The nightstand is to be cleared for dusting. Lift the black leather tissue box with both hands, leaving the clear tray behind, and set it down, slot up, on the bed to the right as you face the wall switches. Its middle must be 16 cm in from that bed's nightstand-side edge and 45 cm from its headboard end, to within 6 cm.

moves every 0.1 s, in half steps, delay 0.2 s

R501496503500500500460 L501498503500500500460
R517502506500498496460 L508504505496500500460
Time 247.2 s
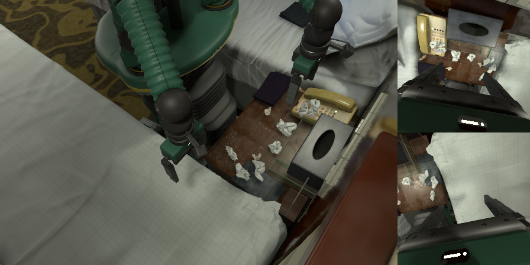C557 R479683342500600500438500421110e453568400 L564677400500600500438500421110e526580462

R545512511501498487460 L521514511487502499460
R575522516501496479460 L535526515479504496460
R598528521503494473460 L547536520472504496460
R610532524505492470460 L553540521467504496460
R614532524504492467460 L556540523467504496460
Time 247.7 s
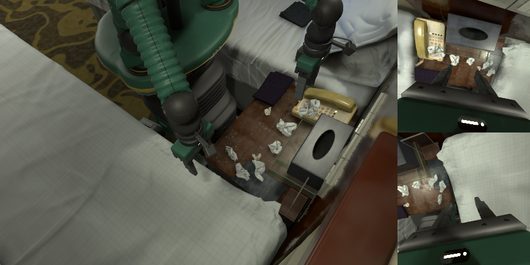C557 R490687344510599501441507420053e454569398 L569682402501599490437493423055e528579466

R614530524503492464468 L554540522468506494467
R613530523503492464500 L554540522468506494500
R613530523505494465500 L553540524467504496500
R614530524505494465500 L553540524467504496500
R614530524502492466500 L553540524467504496500
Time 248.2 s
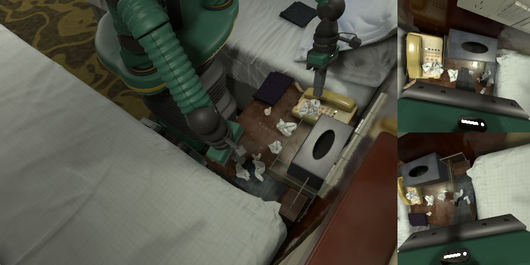C557 R519696350538592507452526417000e457576387 L583693407504592462433474431000e540579477

R613528523502492466500 L552538523467504496500
R599524522503494469500 L547532520469504497500
R580518519503496473500 L538524514474504496500
R550508510502498482500 L525512509483502497500
R520500503
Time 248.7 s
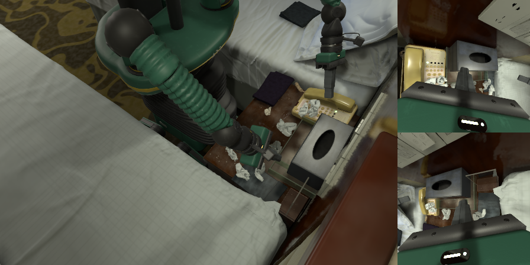C557 R547704356560579514466541415000e457591370 L597704412505579438429459442000e563593500

L499496502497500501500
hold
hold
hold
hold
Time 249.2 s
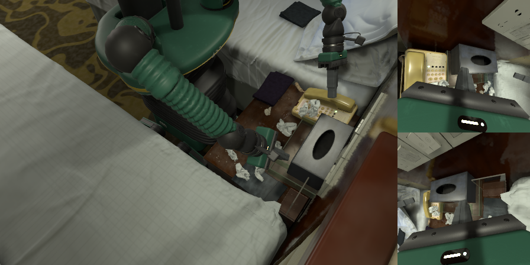C557 R552705356564575515469543415000e456597365 L599705413505575434429457445000e568599508

R499496502 L497496501
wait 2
R500498500 L499498502
R508512495 L507512497
R518530490 L514530492
R527548484500498500500 L522548483
R533558481 L527558479
R535562482 L527564476498498499500
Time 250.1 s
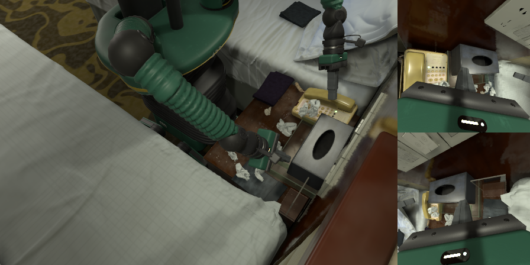C557 R554708355564575515469543415000e458601364 L600708412505575434429457445000e570602507

R533562485 L525562475
R530552490498500499500 L519552477
R527542495 L514540478
R522528499 L509526482501498498500
R515516502 L504518486
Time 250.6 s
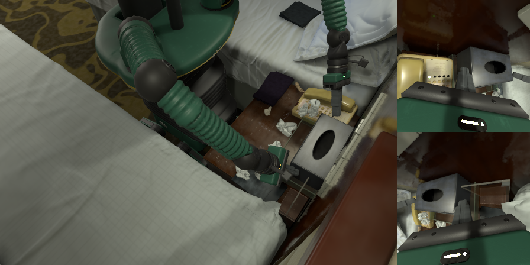C557 R562724351564575516470543415000e468616360 L607724406505575434429456445000e576618500

R506506501 L500508493
R502500501500500500500
hold
hold
R497496501
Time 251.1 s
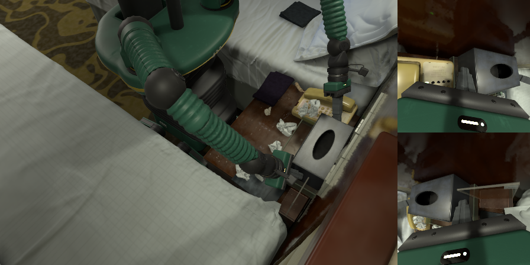C557 R566729351564575515470543415000e471622360 L608729402506575434429457444000e576623496

hold
hold
L499496502
R497496501
hold
L500496500
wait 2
R502496504 L496496500
R505496508 L493496496
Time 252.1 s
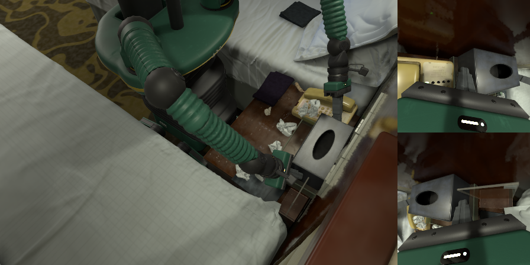C557 R566729351564575516470543415000e471621360 L608729402507575434429457444000e576623496

R507496511 L491496492
R507498511 L490496489
R509498515 L489496488
R509498515 L487496487
R510494518 L485494486
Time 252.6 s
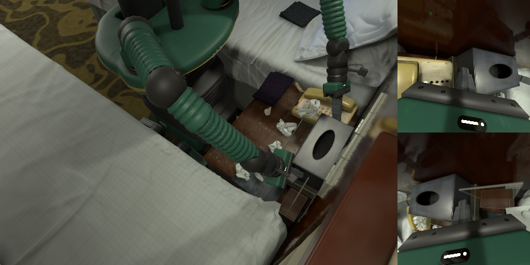C557 R567729351564575515469543415000e472621360 L608729402507575435429458443000e576622495

R510490518 L483490485
R509482520 L482480487
R507470523 L479470489
R503462525 L473462490
R498456529 L468458494
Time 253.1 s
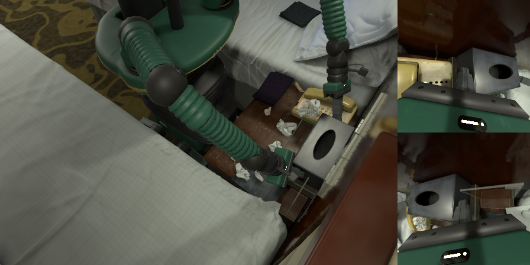C557 R567728352564576514468542415000e472619361 L608728401508576435430458442000e576620495

R493458533 L464460497
R492464535 L461464499
R496474533 L464474497
hold
R510492522
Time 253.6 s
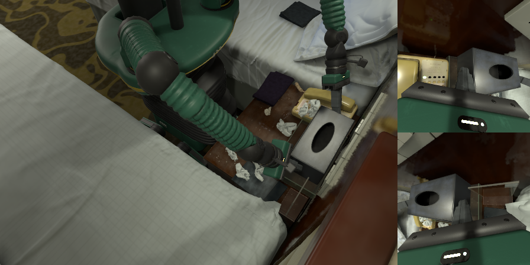C557 R564719354564576513468541415000e468611362 L604719404509576436430459442000e573612498

hold
hold
R500490531 L471492494
R487488539 L458488502
R470482547 L440482512
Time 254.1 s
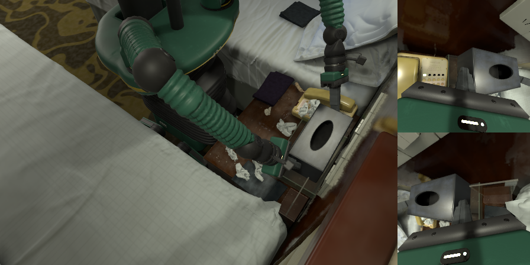C557 R563718355563576513468541415000e467610362 L604718404509576436430459442000e573611499

R452476550 L422478515
R432474545 L400474508
R415474534 L385472499
R407476520 L376476484
R405480509 L376480472
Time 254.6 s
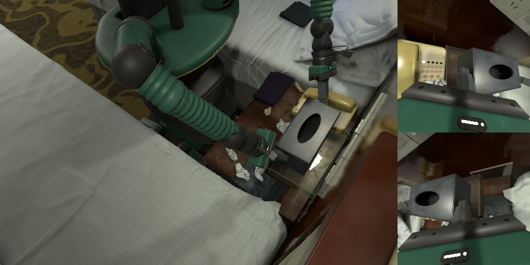C557 R551715361563576512468541415000e455604361 L592715410509576436430459442000e571606507

R407484498 L377484463
R409486490 L377486456
R409488488505496496500 L380488451497508505500e507520455
R409492488505498496500 L383490450495510504500e507522448
R409494488505500496500 L386492448495512504500e503520438
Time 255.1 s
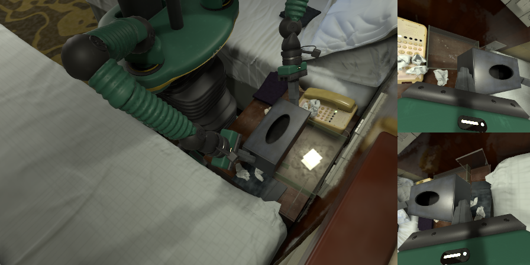C557 R524710357563576512468541415000e432598363 L565711406510576436430459441000e570603504

R410492489504502498500 L389492444497514505500e497520430
R409494490504504498500 L390492445497514505500e493520427
R410496493505506496500e448496526 L392494446495516504500e489520427
R409496495505508496500e448500526 L392496446495518504500e485522427
R409498495505508496500e449502529 L394496448495518504500e481522429
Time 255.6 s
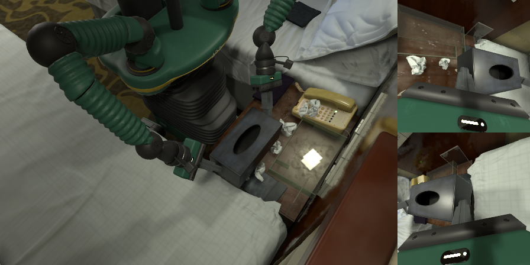C557 R497709349564577509463541416000e414595370 L540710395506576435427459445000e569606488

R409500498505510496500 L395496449495520504500e478522430
R410502500505512496500 L396496447496522502500e474522432
R409502502505512496500 L395496449496522502500e471524433
R410504505505512496500 L395500449495524504500
R411504506502514497500 L396502451495524504500
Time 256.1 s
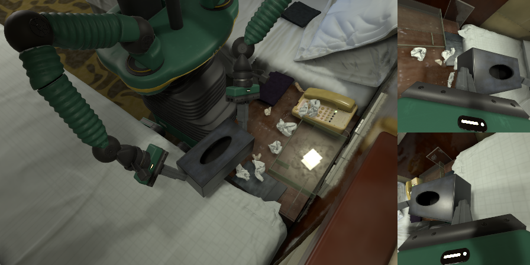C557 R469710343565576501453541422000e400594380 L518711384498576435421459455000e563609470

R411506510502516497500 L398504452497526505500
R412510513505518496500 L395506453497528505500
R412514516503520495500 L394508455495528504500e457526445
R413518519503520495500 L394514458495528504500e456532446
R417524523503522495500 L398518460497530505500e453536447
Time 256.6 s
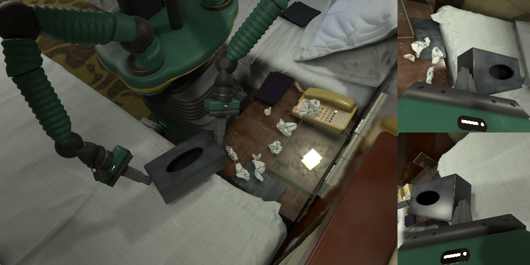C557 R441712341564576490441541431000e389595390 L496714373486576437414459469000e552612455

R434530522503518495500 L408522466498528503500e459540453
R452536520503514495500 L422528475498524503500e465542462
R478534519502508497500 L440530486497516505500e478546472
R500530514 L458528495e490542482
R514516511 L469514500
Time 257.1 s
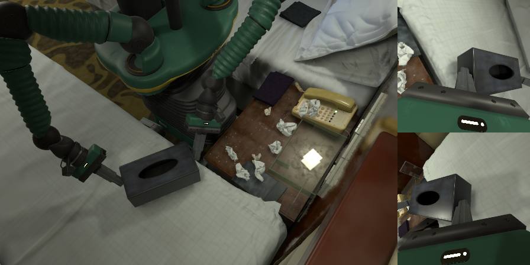C557 R417720343561576478429541443000e379601399 L478721364474577441410459487000e542619444

hold
hold
hold
R521500508 L476494501
R521504508 L477498500
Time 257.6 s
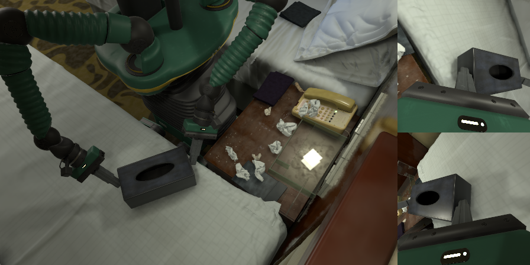C557 R414725344560576476427541445000e376605400 L475726363473576442410459488000e541623442

R521508508 L477502500
R521508508 L477504500
R522508509 L476506501
R522508509 L477506500
R501494503500500500500 L501496503500500500500
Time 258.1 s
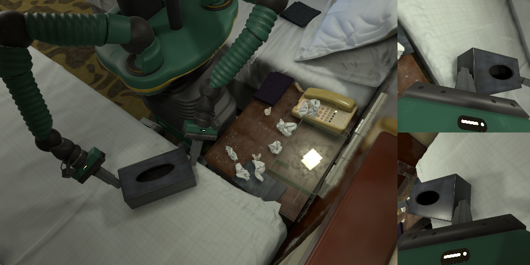C557 R414727344560577477427540445000e376606399 L475728363473576441410459488000e541625441

hold
hold
hold
hold
hold
R494496499 L507496504
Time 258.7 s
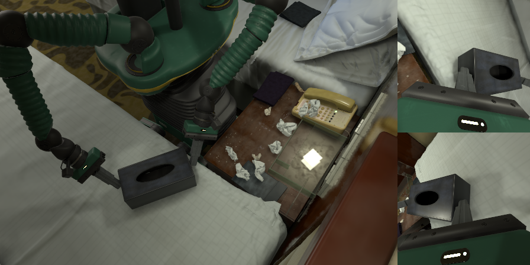C557 R414727344559577476426540445000e376606400 L476728363473576441410459488000e541625441

R483494494 L517494511
R475488491 L525490513
R476480492 L525482513
R478462493 L521462511
R479444496500500500528e528458494 L520444510500500500528
